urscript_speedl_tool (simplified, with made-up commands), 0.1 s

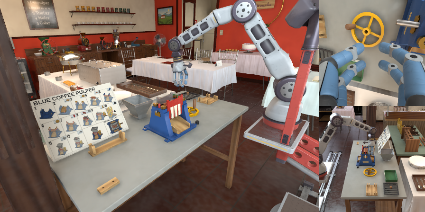R 132 328 1165, 16 98 10, -58 17 -80, 24, tips 19 -20 147, 18 20 147, -18 20 146, -18 -20 147. Base. Camera 550, -1 38 92, 100 3 0

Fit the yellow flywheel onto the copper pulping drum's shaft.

speedl(in_tool([-0.005, -0.014, 0.151, 0.12, 0.12, -1.50]), a=5)
rq_move(207)
set_thumb([0.000, 0.000, 0.000])
set_index([0.000, 0.000, 0.000])
set_middle([0.000, 0.000, 0.000])
set_ring([0.000, 0.000, 0.000])
set_base([0.000, 0.000, 0.00])
